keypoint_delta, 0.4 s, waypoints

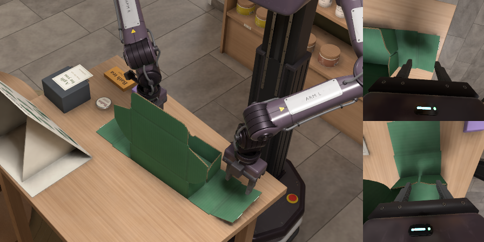R -60 1299 1244, 1 100 0, 65 -1 76, 66. L 198 1282 1008, -5 100 5, 75 7 -65, 60. Base. Camera 1385, 2 72 70, 100 -3 0

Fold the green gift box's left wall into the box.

R502511505496499495502500502 L509502491470497526531503474 B500500500
